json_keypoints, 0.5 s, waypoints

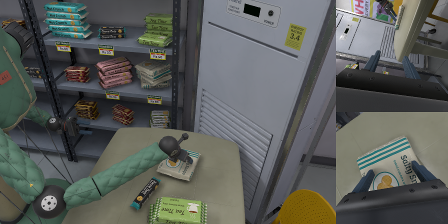R 919 -55 53, 29 49 -82, 86 -51 0, 100. L 385 147 53, 99 -12 0, 0 0 -100, 59. Camera 896 -996 1010, -4 81 -58, 100 5 0
{"right": {"points": [883.8, -114.2, 151.0, 867.0, -24.4, 52.7, 970.6, -85.3, 52.8]}, "left": {"points": [266.1, 161.8, 52.3, 385.3, 147.2, 13.1, 385.1, 147.5, 92.3]}}

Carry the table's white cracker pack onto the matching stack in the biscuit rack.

{"right": {"points": [775.0, -66.5, 143.8, 747.4, 20.9, 45.6, 857.8, -28.7, 45.0]}, "left": {"points": [266.0, 161.8, 52.7, 385.3, 147.2, 13.4, 385.0, 147.5, 92.7]}}
